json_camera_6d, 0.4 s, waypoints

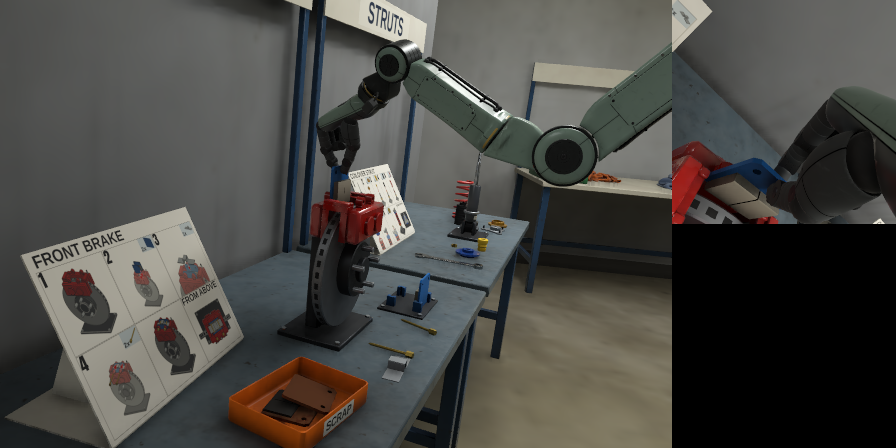R 10 -124 1211, 4 86 51, -87 -22 45, 0, tips 19 47 148, 22 66 150, 8 54 76, -13 51 67. Base. Camera 1241, 9 -97 -22
{"arm": {"position": [0.010, -0.124, 1.211], "rotation": [-0.497, 0.463, -0.734, -0.867, -0.224, 0.446], "gripper": 0.000, "thumb": [0.019, 0.047, 0.148], "index": [0.022, 0.066, 0.150], "middle": [0.008, 0.054, 0.076], "ring": [-0.013, 0.051, 0.067]}, "base": [0.000, 0.000, 0.000]}

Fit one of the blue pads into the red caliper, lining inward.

{"arm": {"position": [0.011, -0.118, 1.212], "rotation": [-0.499, 0.455, -0.738, -0.866, -0.228, 0.444], "gripper": 0.000, "thumb": [0.022, 0.060, 0.144], "index": [0.024, 0.053, 0.146], "middle": [0.008, 0.053, 0.076], "ring": [-0.013, 0.051, 0.068]}, "base": [0.000, 0.000, 0.000]}
